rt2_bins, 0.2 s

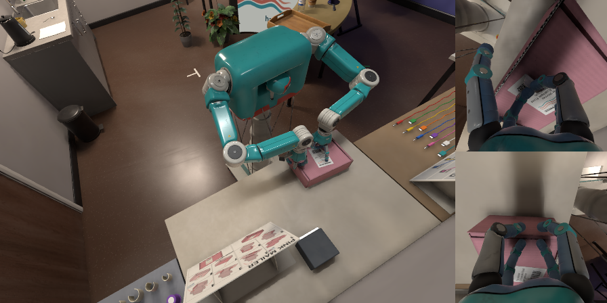R 404 -84 89, 1 1 -100, -64 77 0, 30, tips 0 -21 123, 22 0 123, 0 22 123, -22 0 123. L 403 66 92, 4 0 -100, 27 96 1, 0, tips 0 7 111, 76 0 122, 0 -2 109, -75 0 122. Base. Camera 765 -564 1035, -53 21 -82, 51 85 -11

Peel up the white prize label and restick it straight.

0 128 128 128 128 128 128 195 128 128 128 128 128 128 128 128 128 128 128 128 129 127 131 128 128 128 255 128 127 127 128 128 128 128 129 128 128 128 128 128 128 128
